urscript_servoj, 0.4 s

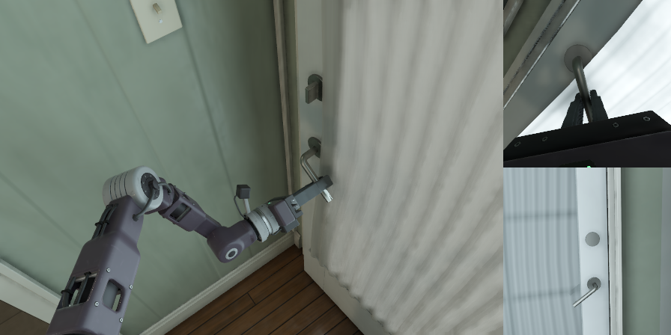R joints -13 95 -21 82 57 -68 -45, 642 -222 830, 71 -70 -5, -37 -44 82, 16. Camera 157 -246 1572, 55 21 -81, 19 -97 -12
servoj([-0.2189, 1.6652, -0.3633, 1.4397, 0.9960, -1.1930, -0.7853])
rq_move(218)

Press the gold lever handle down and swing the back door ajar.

servoj([-0.3803, 1.7042, -0.3799, 1.7855, 0.9914, -1.3846, -0.6830])
rq_move(255)
